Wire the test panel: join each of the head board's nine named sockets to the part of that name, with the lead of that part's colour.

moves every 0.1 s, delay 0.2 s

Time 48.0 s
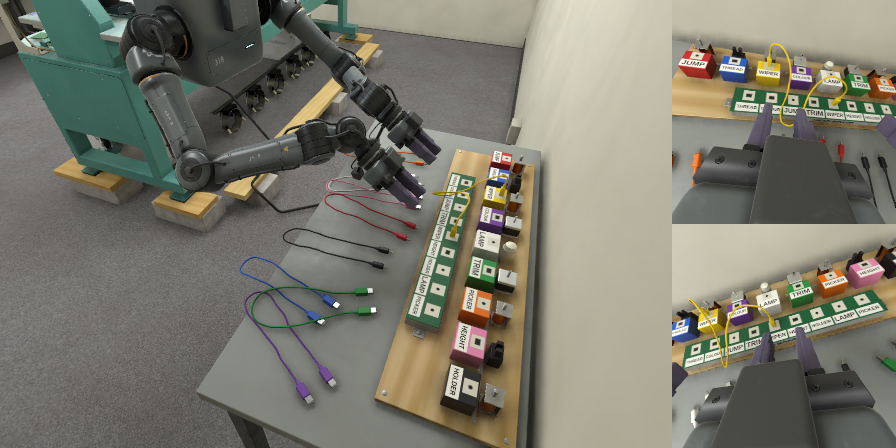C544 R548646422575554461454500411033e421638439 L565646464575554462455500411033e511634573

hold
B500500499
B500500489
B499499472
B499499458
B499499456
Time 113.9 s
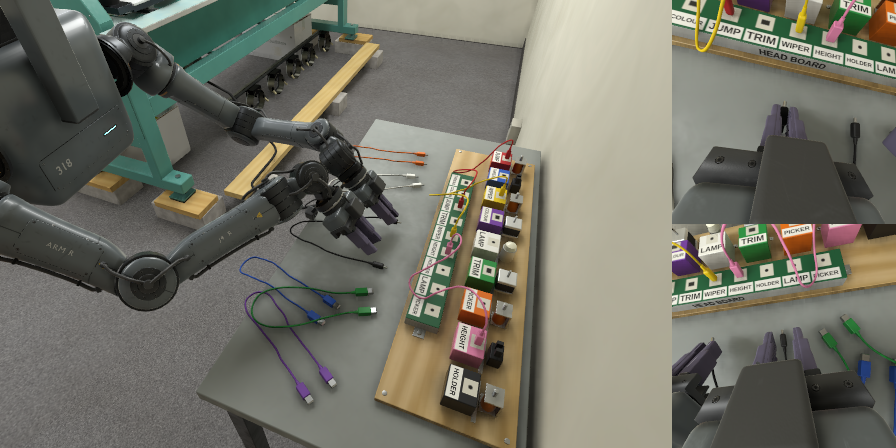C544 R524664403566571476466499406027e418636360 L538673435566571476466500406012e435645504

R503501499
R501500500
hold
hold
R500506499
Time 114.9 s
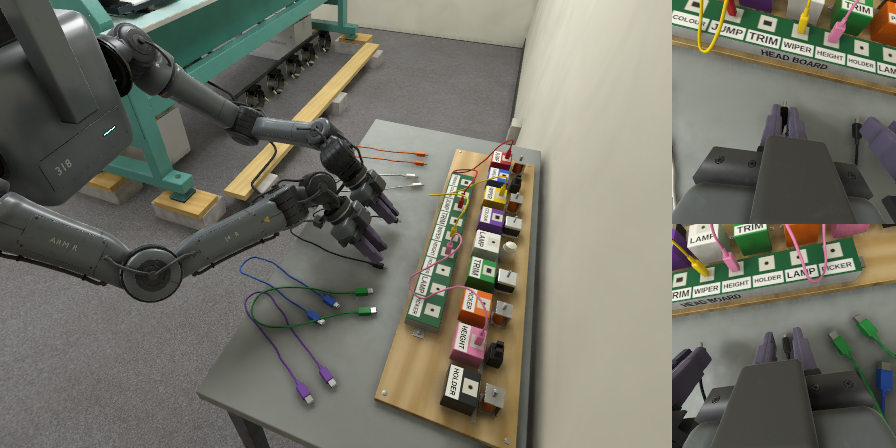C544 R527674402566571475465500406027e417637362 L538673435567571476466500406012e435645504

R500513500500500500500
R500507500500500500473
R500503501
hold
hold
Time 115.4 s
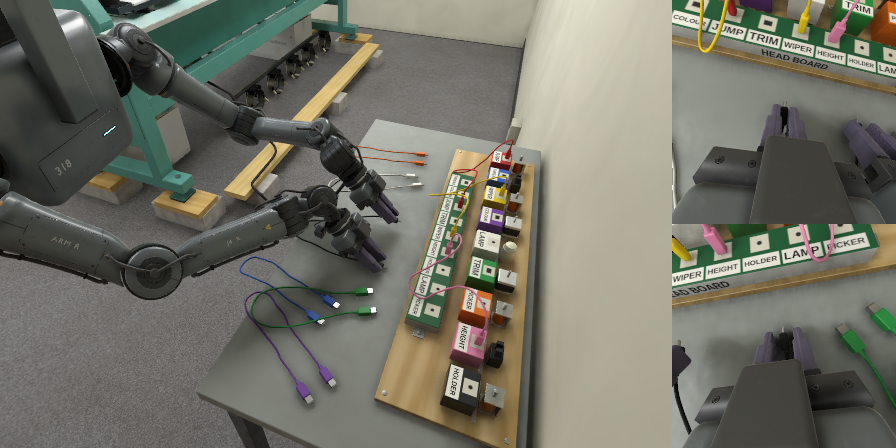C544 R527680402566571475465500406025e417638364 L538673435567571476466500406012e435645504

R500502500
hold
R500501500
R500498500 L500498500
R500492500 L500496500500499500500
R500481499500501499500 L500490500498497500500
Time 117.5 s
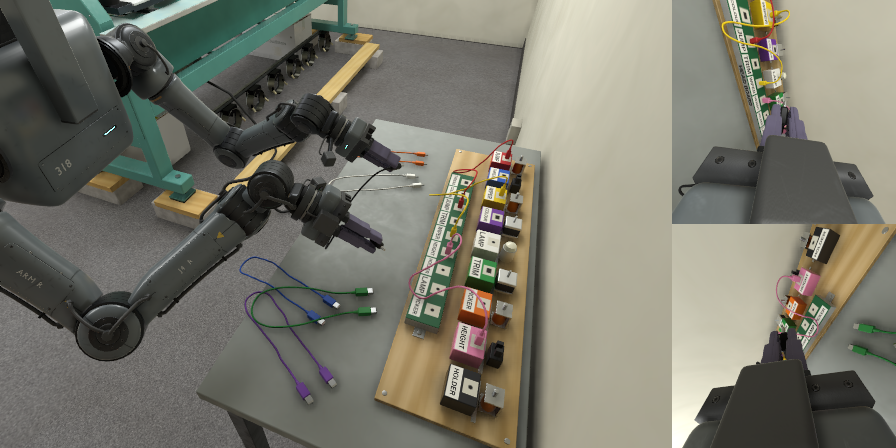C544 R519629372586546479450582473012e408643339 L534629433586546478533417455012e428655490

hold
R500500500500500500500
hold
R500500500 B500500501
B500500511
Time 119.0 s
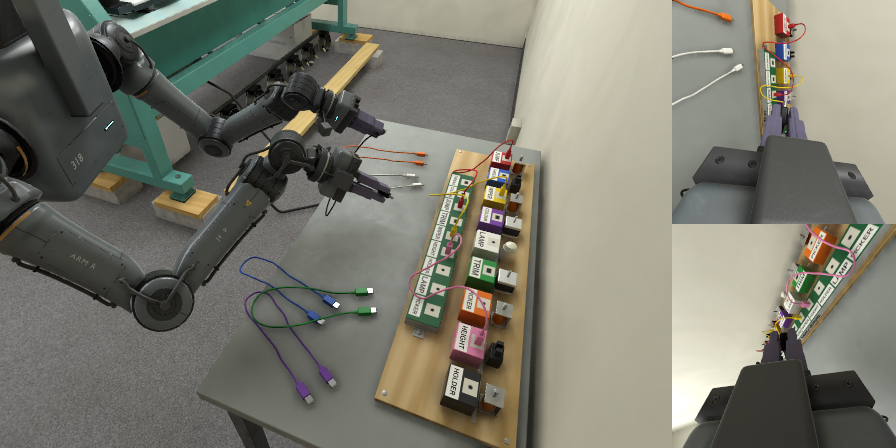C544 R526629406589545496456583465012e423643351 L529629469589546496541417462012e413655504

hold
R503502493504503501500 L501501494499500500500
R506504484510507501500 L503502485497501501500
R511506471518513502500 L506503474495501502500
R516508459526520502500 L508504464494502502500
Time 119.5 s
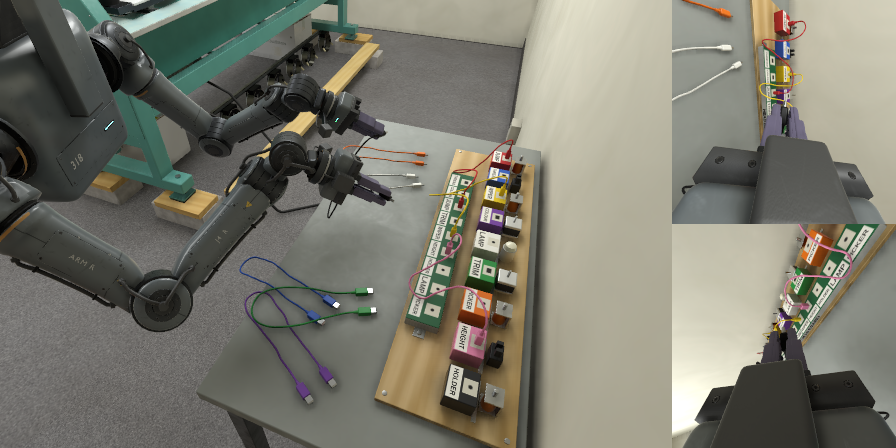C544 R528630403588547495454585474012e422645353 L529629466589546495541416464012e414655502

R520510450531524502500 L509504456493502502500
R521512446533527502500 L510506452491502503500
R521513444533529501500e504497521 L510506450491502503500e513492474
R521512444533530500500e509491518 L510505450492502503500e513491475
R521511444533531499500e514485518 L510505451492502504500e512490471
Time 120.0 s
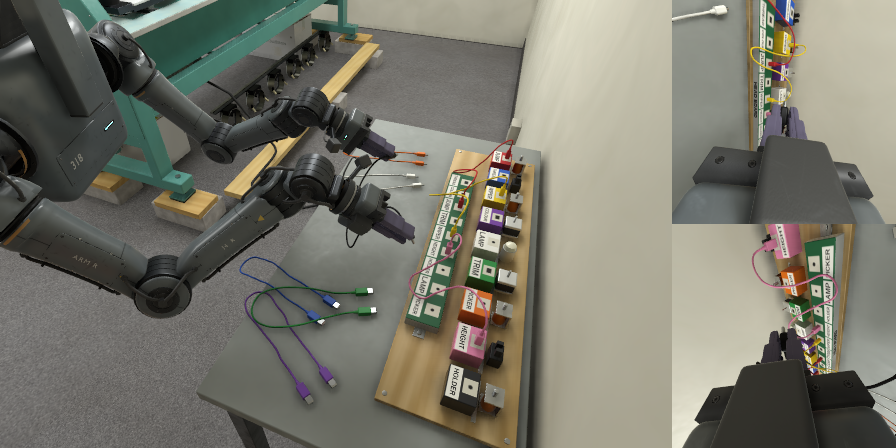C544 R538636376582556486455577546012e420648365 L535632442586549485545414475012e420652490

R521512445532531498500e518480516 L510506450492502504500e510490468
R522512445531532497500e522474512 L510505450492502504500e510488468
R521511445530533497500e525468505 L509505452492502504500e509486469
R520511447528532497500e526465498 L509505455493502504500e508486470
R519513450525529496500 L508505460494502504500e507486473
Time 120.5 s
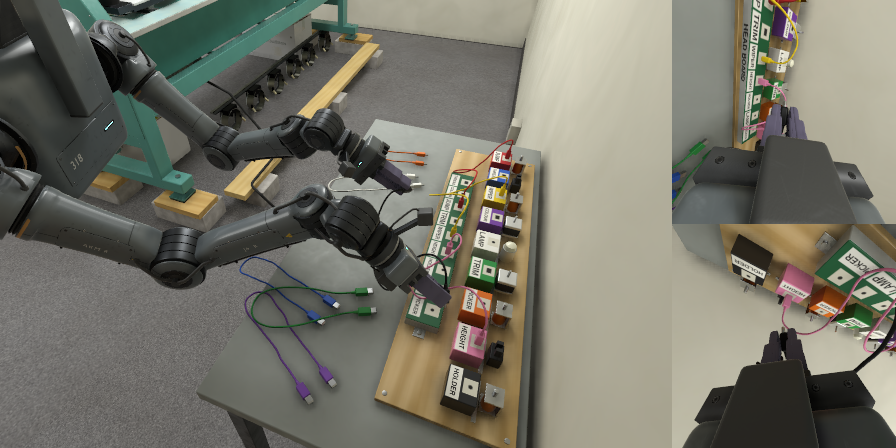C544 R550644345572566477503531595012e430635372 L540635414581552474551415486012e427645473

R516517459519522497500 L505503471495501503500
R512520470512514498500 L503502483
R507521481505507499500 L501502494499500501500
R504519490501502499500 L500500499
R503513495
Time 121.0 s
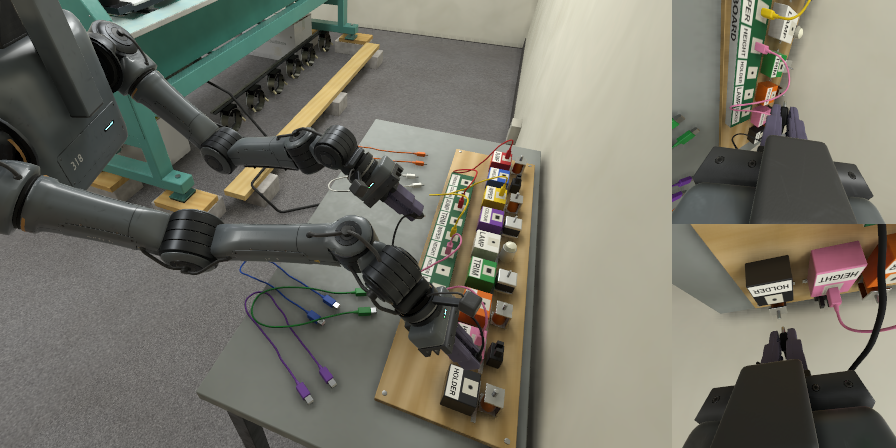C544 R558654325565571473538500593012e439622367 L543637400578554469554416492012e429640463

R501507497
R500502498
hold
hold
hold
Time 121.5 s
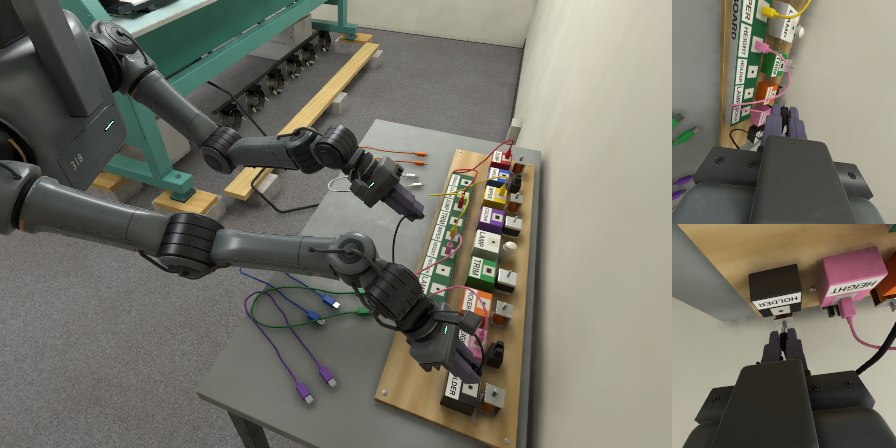C544 R558658324566570473538500593012e439623366 L543637400578554469555417492012e429639463

hold
R501503500
R501508500
R500512500
R500514501
R500513501
R500510500 L500500500
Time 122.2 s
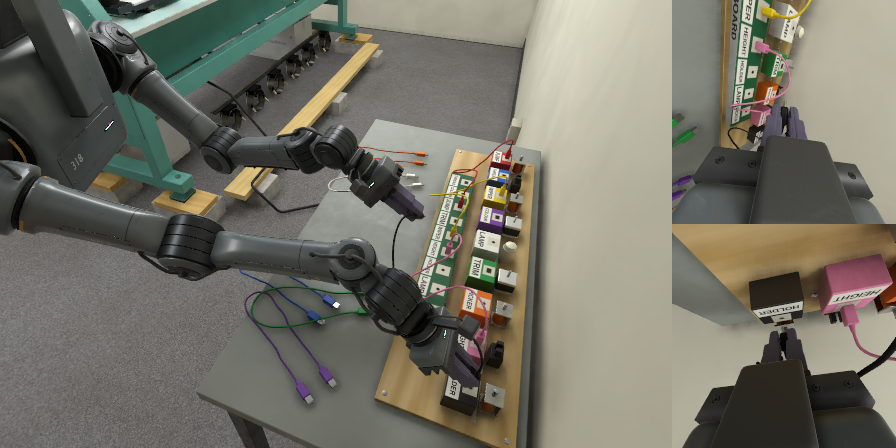C544 R558663324566570473538500593012e438623365 L543637400578554469555417492012e429639463

R500507499
R499507500
hold
hold
R499501500
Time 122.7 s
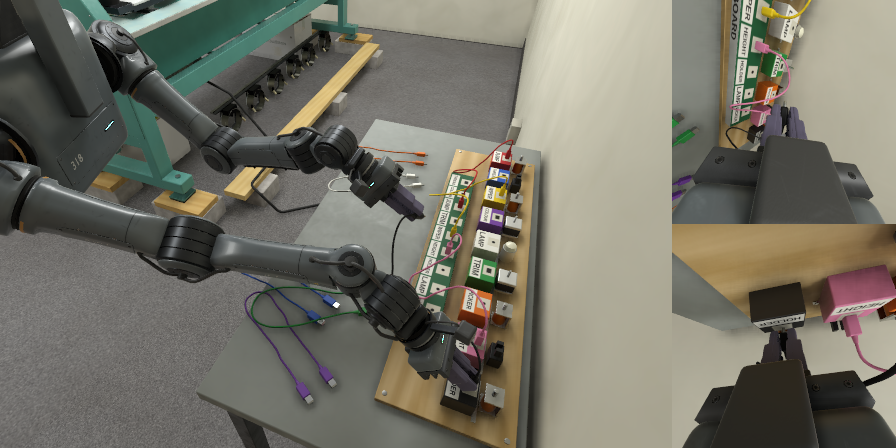C544 R559665324567570473538500593012e438624366 L543637400578554469554417492012e429639463

R499496500
R499493500
R500491500
hold
R500498500
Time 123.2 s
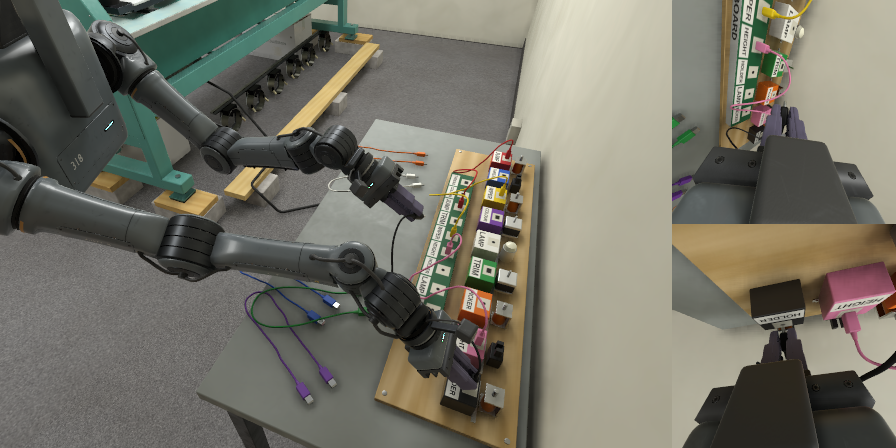C544 R558663324566570473538500593012e438623366 L543637400578554469555417492012e429640463

hold
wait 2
R500503500
R500506500
R499507500
R499507500
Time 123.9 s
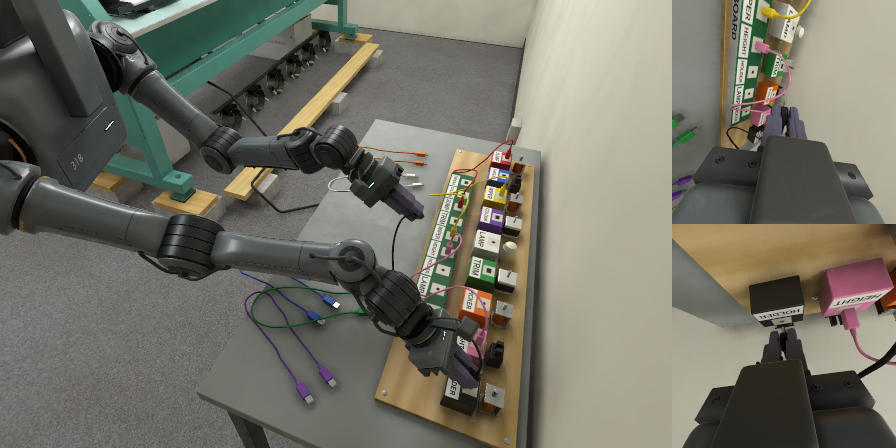C544 R558664324566570473538500593012e438623366 L543637400578554469555417492012e429640463

R500507500
R500507500
hold
hold
R498509501
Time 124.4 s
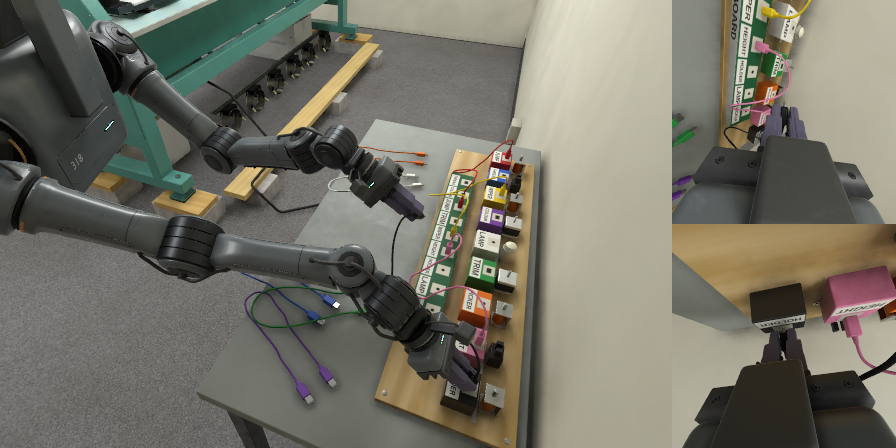C544 R558666324566570473538500593012e438624366 L543637400578554469555417492012e429639463

R498512501
R497519501502500503500
R495525502502500504500
R494526502502500505500
R493529502
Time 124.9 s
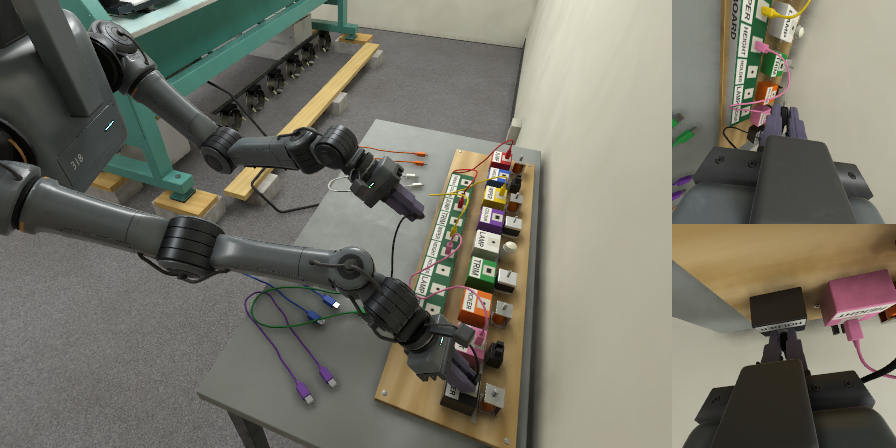C544 R558667324566570473538500593012e438624366 L544637400578554469554416492012e429639463

R493530502
hold
hold
R494527502e500500491
R495523502
R496516501501500502500
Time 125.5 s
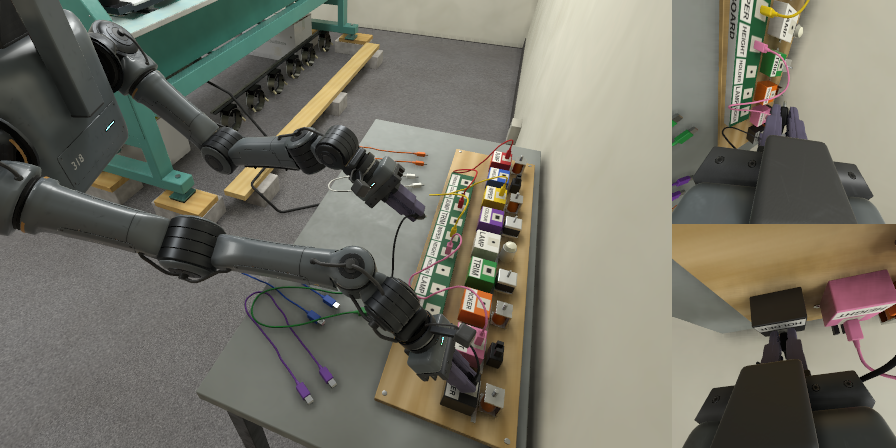C544 R558667324566570473538500593012e438625365 L544637400578554469554416492012e429640463

R498510501501500501500
R499506500500500500500
R500503500500500500510
R500502500500500500508
hold
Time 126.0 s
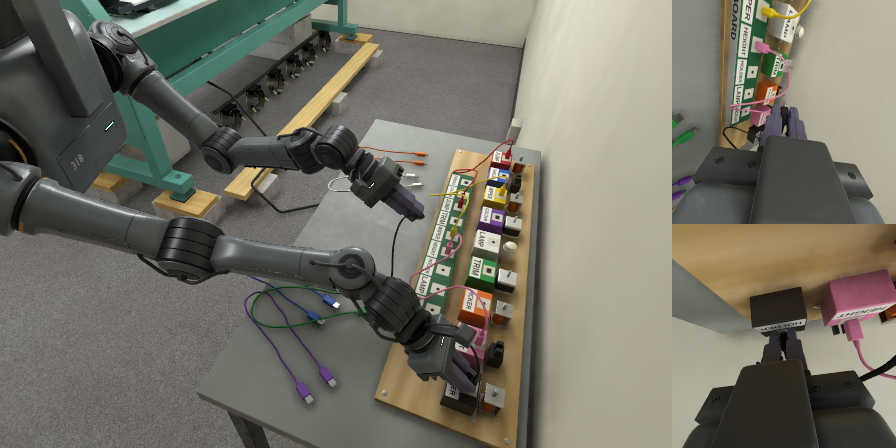C544 R558667324566570473538500593012e438624365 L543637400578554469555417492012e429640463

hold
hold
hold
hold
hold
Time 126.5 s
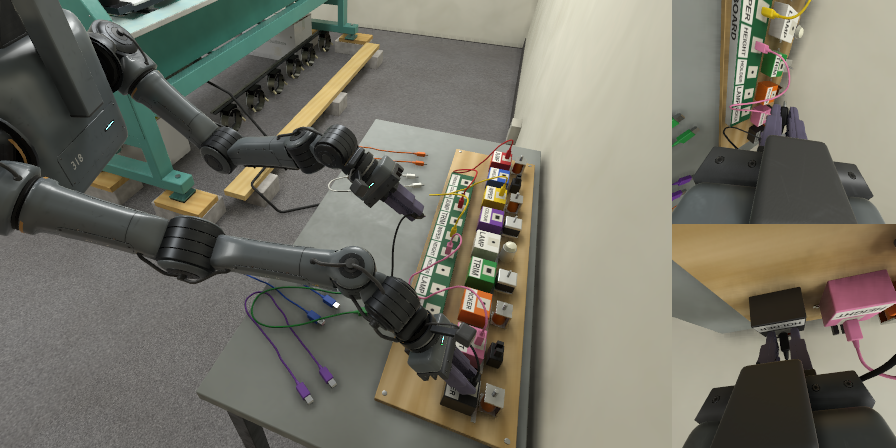C544 R559667324566570473538500593020e438624365 L543637400578554469555417492012e429639463

hold
hold
R499500499
R499498499
R500497500
R501497501
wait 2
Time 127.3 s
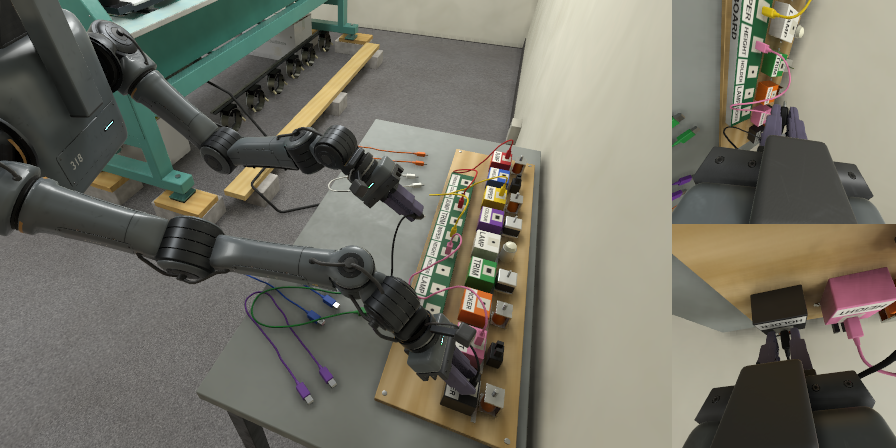C544 R558666324566570473538500593020e438624365 L543637400578554469555417492012e429639463

R500500500500500500480
hold
hold
hold
hold
hold
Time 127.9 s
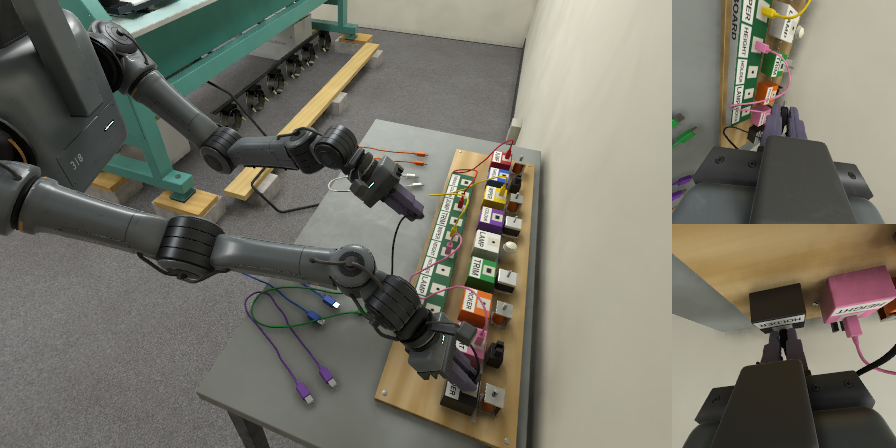C544 R559666324566570473538500593012e438624365 L543637400578554469555417492012e429639463

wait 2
R499503500
R498507500
R497514501501500502500
R495521502502500504500
R494525502
R493528503502500505500
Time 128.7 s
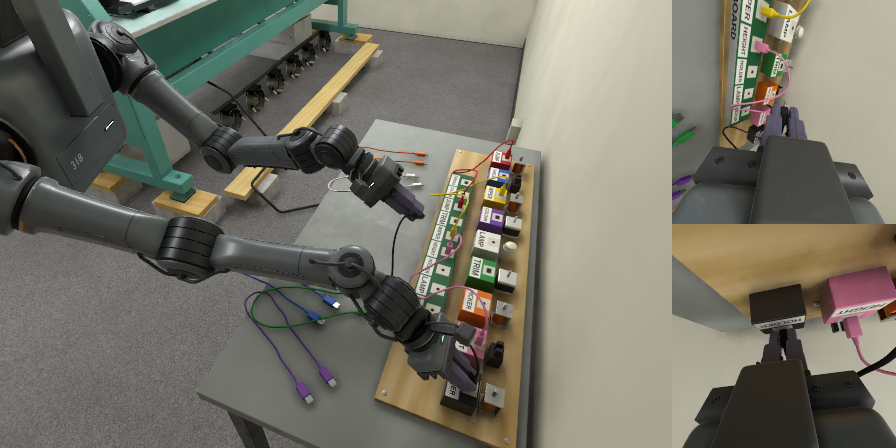C544 R559666324566570473538500593012e438624365 L544637400578554469554416492012e429639463

hold
R493528503
R493528503
hold
R493526503
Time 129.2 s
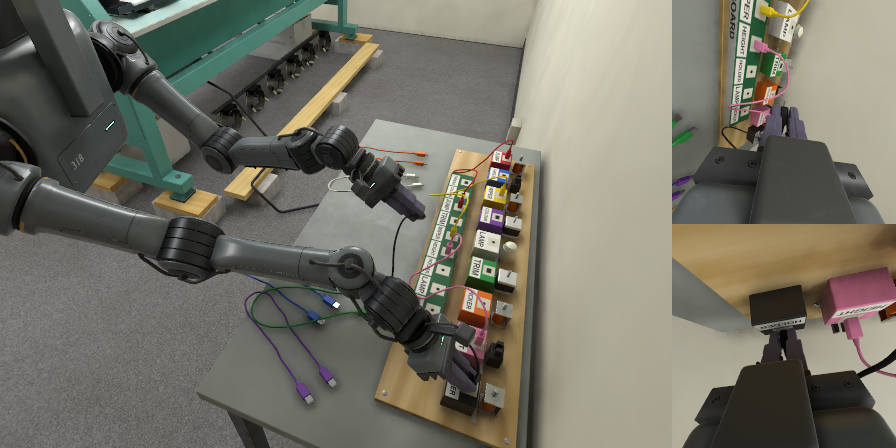C544 R559666324567570473538500593012e437625366 L544637400578554469554416492012e429639463

R494520502502500505500
R496512501502500503500
R498505501501500502500
R499498500
R499497500501500501500
hold
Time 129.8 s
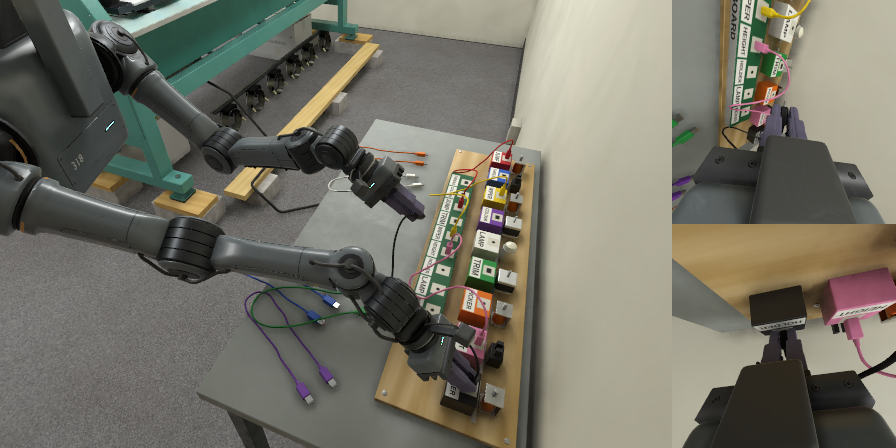C544 R559667324566570473538500593012e438624365 L543637400578554469555417492012e429640463

hold
hold
R499497500500500500521
hold
R499498500
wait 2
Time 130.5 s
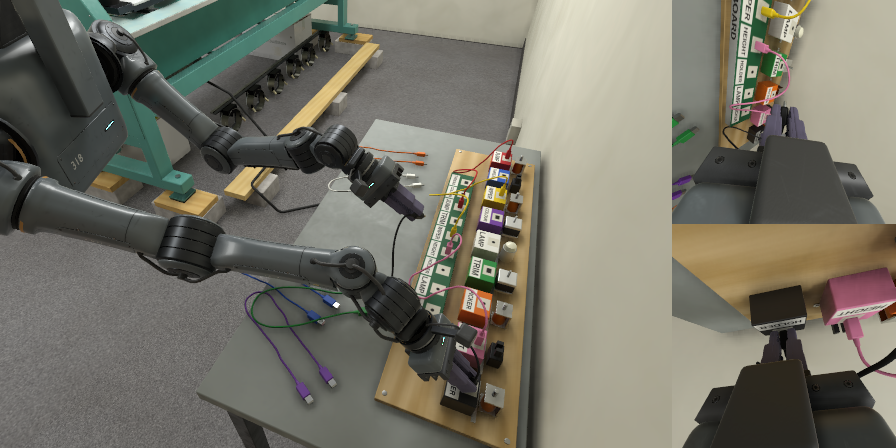C544 R559666324566570474538499593016e438623365 L543637400578554469554417492012e429639463

hold
hold
hold
R500501500
hold
R498499501
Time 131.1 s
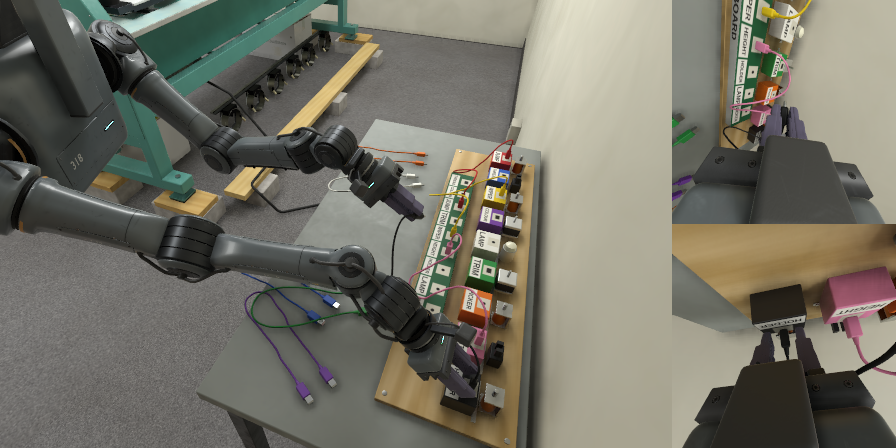C544 R558666324566570474538499593033e438624365 L543637400578554469555417492012e429639463

R495495502
R489489506499499500500e491515509
R482481510497497500500e486523513
R475477517493492500500
R471474526486483501500 L499501502499499501500
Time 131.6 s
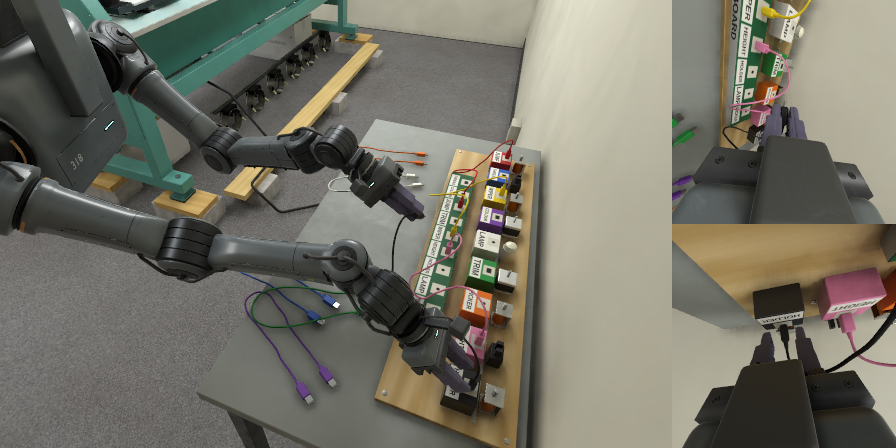C544 R553661326567570474536501593033e434630369 L543637400578554469555417492012e429639463

R468473535478474501500 L498501504498497502500
R467473542471467500500e460542500 L497502507498494504500
R466474546466464499500e457541491 L495504511497490506500
R466474547464463498500e458535487 L494504515495487508500
R468475546465465497500e462528485 L493504517495485509500
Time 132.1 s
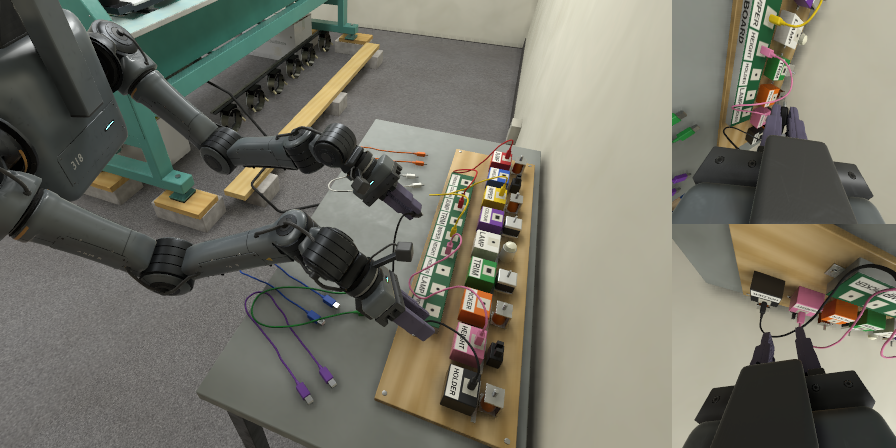C544 R536646346578559481488544589033e415651372 L542638403577558474560420500012e429640463

R471477542467470495500 L494504517495484509500
R476481533473476495500 L494504516494485508500
R484487523482484497500 L494503515495486507500
R492493513490491498500 L495503512496488506500
R498497505496496499500 L498502508497492504500
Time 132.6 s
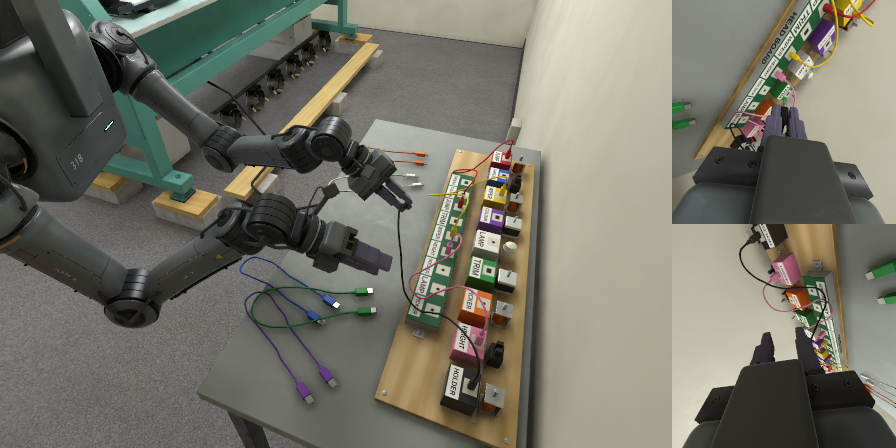C544 R521635366588547495459582539033e400661364 L538640412573568488568432527012e430639465

L499501504499496502500
hold
hold
L500500500
hold
